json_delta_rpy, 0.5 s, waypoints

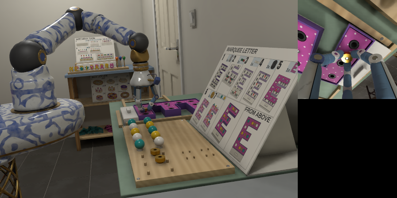R 439 -81 28, 1 0 -100, -92 40 -1, 19, tips 0 -18 146, 14 9 145, -15 9 145. Base. Camera -128 -1035 304, 51 83 -21, 84 -54 -7

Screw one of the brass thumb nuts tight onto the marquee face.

{"arm": {"position": {"x": 0.4, "y": -0.4, "z": 3.7}, "rotation": {"roll": 0.0, "pitch": 0.0, "yaw": 4.1}, "grip": 0.16, "thumb": {"thumb_x": 0.0, "thumb_y": -2.4, "thumb_z": -0.5}, "index": {"index_x": 1.7, "index_y": 1.1, "index_z": 0.5}, "middle": {"middle_x": -1.3, "middle_y": 1.3, "middle_z": 0.4}}, "base": {"forward": 0.4, "left": 0.1, "turn_left": 0.0}}
